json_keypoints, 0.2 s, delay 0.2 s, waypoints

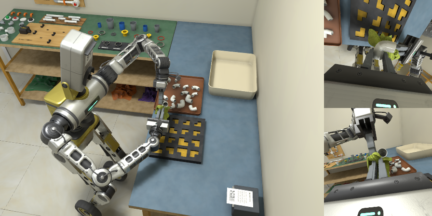R 386 203 188, -25 96 13, 97 26 0, 6. L 359 252 201, 11 -39 -91, 30 -86 41, 27. Base. Camera 855 -704 1292, -31 61 -73, 90 44 -2
{"right": {"points": [416.9, 88.0, 172.8, 374.0, 199.8, 188.2, 398.9, 206.3, 188.1]}, "left": {"points": [345.6, 298.7, 310.3, 366.0, 231.6, 210.2, 352.2, 271.8, 191.3]}, "base": [0.0, 0.0, 0.000]}

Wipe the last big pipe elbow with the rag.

{"right": {"points": [419.0, 86.3, 217.1, 376.6, 199.1, 213.4, 400.1, 205.4, 213.5]}, "left": {"points": [348.1, 275.2, 320.7, 363.0, 234.4, 208.4, 351.0, 250.1, 202.9]}}
